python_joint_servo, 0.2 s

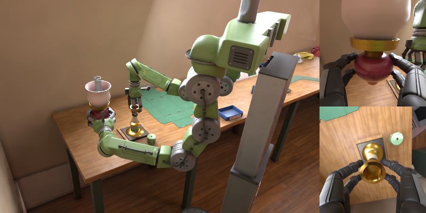R joints -14 15 39 55 125 141 -3, 569 -77 176, -1 0 -100, -79 61 0, 42, tips 18 -29 147, 18 29 146, -18 30 147, -18 -29 147. L joints 23 -11 23 84 108 -73 27, 593 173 263, 78 -63 1, -63 -78 0, 71, tips 19 45 147, 18 -43 146, -18 -41 147, -18 43 147. Torso joints 786. Base. Camera -195 954 972, 43 -74 -52, -85 -53 5
right.servo_j([-0.242, 0.266, 0.688, 0.954, 2.187, 2.462, -0.053])
right.gripper.move(0.042)
right.move_thumb(0.018, -0.029, 0.147)
right.move_index(0.018, 0.029, 0.146)
right.move_middle(-0.018, 0.030, 0.147)
right.move_ring(-0.018, -0.029, 0.147)
left.servo_j([0.400, -0.198, 0.397, 1.469, 1.883, -1.276, 0.463])
left.gripper.move(0.071)
left.move_thumb(0.019, 0.045, 0.147)
left.move_index(0.018, -0.043, 0.146)
left.move_middle(-0.018, -0.041, 0.147)
left.move_ring(-0.018, 0.043, 0.147)
torso.move(0.786)
base.move(0.000, 0.000, 0.000)

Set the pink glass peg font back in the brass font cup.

right.servo_j([-0.242, 0.225, 0.770, 0.896, 2.227, 2.408, -0.536])
right.gripper.move(0.043)
right.move_index(0.018, 0.030, 0.147)
left.servo_j([0.400, -0.201, 0.399, 1.473, 1.882, -1.276, 0.466])
left.gripper.move(0.057)
left.move_thumb(0.018, 0.023, 0.144)
left.move_index(0.027, -0.008, 0.138)
left.move_middle(-0.007, -0.008, 0.139)
left.move_ring(-0.006, 0.007, 0.138)
